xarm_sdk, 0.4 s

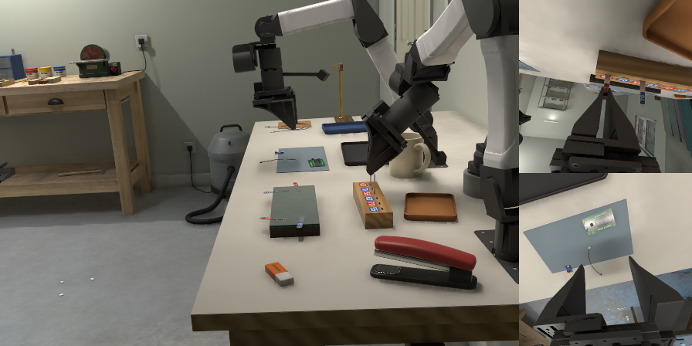R 398 -296 916, -5 3 -100, 6 100 2, 75. L 239 3 864, 75 1 -66, 0 100 1, 8. Camera 392 1105 1184, 7 -96 -27, -100 -6 -7
right.set_servo_cartesian([398.4, -295.6, 916.1, 178.7, -2.9, 176.4])
right.set_gripper_position(850)
left.set_servo_cartesian([239.4, 2.7, 864.0, 179.3, 48.5, 179.6])
left.set_gripper_position(88)

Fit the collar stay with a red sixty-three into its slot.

left.set_servo_cartesian([239.6, 2.1, 861.6, 179.7, 48.6, 179.8])
left.set_gripper_position(243)
